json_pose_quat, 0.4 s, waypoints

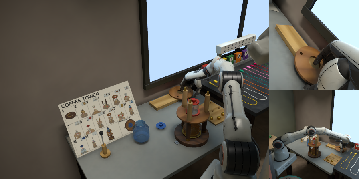R 590 -584 48, 13 3 -99, 98 17 14, 48, tips 22 19 177, 21 114 178, 9 62 106, -14 57 94, -30 55 85. Base. Camera -84 663 935, 59 -62 -52, -75 -66 -7
{"arm": {"position": [0.590, -0.584, 0.048], "rotation": [0.042, 0.641, 0.764, 0.054], "gripper": 0.048, "thumb": [0.022, 0.019, 0.177], "index": [0.021, 0.114, 0.178], "middle": [0.009, 0.062, 0.106], "ring": [-0.014, 0.057, 0.094], "little": [-0.030, 0.055, 0.085]}, "base": [0.000, 0.000, 0.000]}

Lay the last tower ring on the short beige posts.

{"arm": {"position": [0.591, -0.584, 0.038], "rotation": [0.039, 0.641, 0.765, 0.051], "index": [0.022, 0.114, 0.178], "little": [-0.030, 0.055, 0.084]}, "base": [-0.001, 0.000, 0.000]}
